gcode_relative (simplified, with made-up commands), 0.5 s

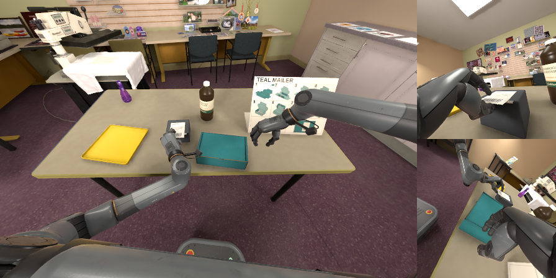R 532 -186 848, -5 1 -100, 11 99 0, 32, tips 17 23 123, 26 71 125, 6 71 125, -15 72 121. L 576 217 803, 81 14 -56, -35 -64 -68, 8, tips 17 -29 123, 25 -63 125, 6 -44 75, -13 -40 67. Base. Head 6 49. Camera 128 8 1309, 66 6 -75, 10 -100 0

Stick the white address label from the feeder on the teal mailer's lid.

T2 G91 G1 X-2.1 Y-0.3 Z0.1 A0.0 B0.0 C0.0 S0.0
T2 M100 (thumb) 0.1 -3.5 0.1
T2 M100 (index) -0.6 6.1 0.1
